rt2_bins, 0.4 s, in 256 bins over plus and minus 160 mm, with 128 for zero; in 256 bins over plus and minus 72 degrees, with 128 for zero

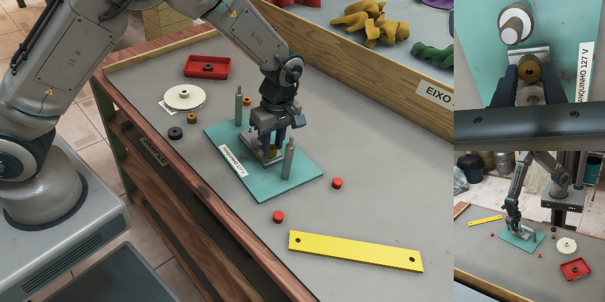R 524 -223 75, 1 0 -100, -96 30 -1, 28. Base. Camera 15 -579 661, 50 51 -70, 71 -70 0

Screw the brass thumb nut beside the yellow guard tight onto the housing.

0 128 128 128 129 128 56 255 128 128 128
